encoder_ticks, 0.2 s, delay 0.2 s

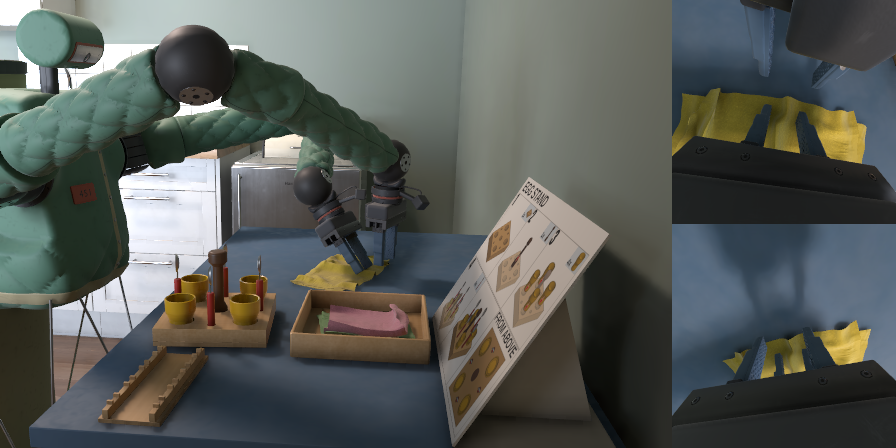R joints 116 15 -122 90 -62 67 77, 812 52 51, -2 2 -100, -26 -96 -1, 52. L joints 105 39 -112 121 55 -61 79, 761 64 23, 59 -16 -79, -26 -96 0, 35. Torso joints 462. Base. Camera 994 -1276 419, -21 95 -22, 98 22 2
3363,2218,659,3067,1344,2807,2923,52,3248,2494,770,3424,2672,1356,2949,35,462,0,0,2048

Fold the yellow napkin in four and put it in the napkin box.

3362,2218,659,3067,1343,2807,2923,52,3247,2494,763,3423,2659,1363,2958,35,463,0,0,2048
